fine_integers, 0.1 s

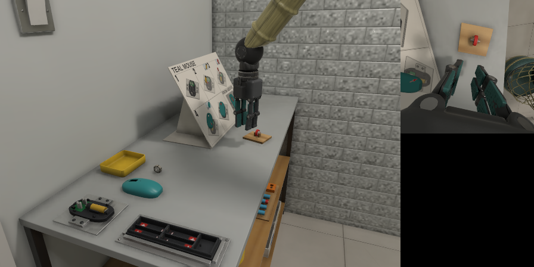R 527 -678 842, 0 0 -100, -75 66 0, 30. Camera 591 236 1178, 9 -92 -38, -100 -9 -2
52709,-67826,84192,-12857,28661,48,2988

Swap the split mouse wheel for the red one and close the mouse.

49505,-70368,84015,-14231,28075,74,2987
